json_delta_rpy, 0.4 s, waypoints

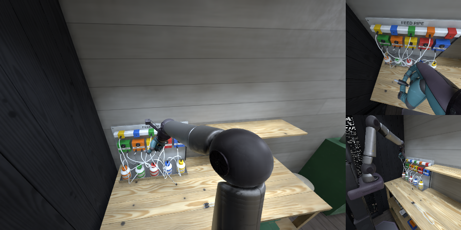R 520 218 511, -30 57 -76, 89 -12 -44, 1, tips 18 35 106, 18 57 108, 7 46 62, -10 44 55, -22 42 50. Base. Camera 32 143 1011, 87 -11 -47, -13 -99 0

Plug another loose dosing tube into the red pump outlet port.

{"arm": {"position": {"x": 53.5, "y": 26.5, "z": -9.6}, "rotation": {"roll": 0.4, "pitch": 3.3, "yaw": -20.4}, "grip": 0.00, "thumb": {"thumb_x": 2.3, "thumb_y": 15.6, "thumb_z": -8.7}, "index": {"index_x": 4.1, "index_y": -16.7, "index_z": -11.0}, "middle": {"middle_x": 0.1, "middle_y": -0.1, "middle_z": -0.3}, "ring": {"ring_x": -0.6, "ring_y": 0.1, "ring_z": -0.6}, "little": {"little_x": 0.4, "little_y": 0.0, "little_z": 0.3}}, "base": {"forward": 0.0, "left": 0.1, "turn_left": 0.0}}
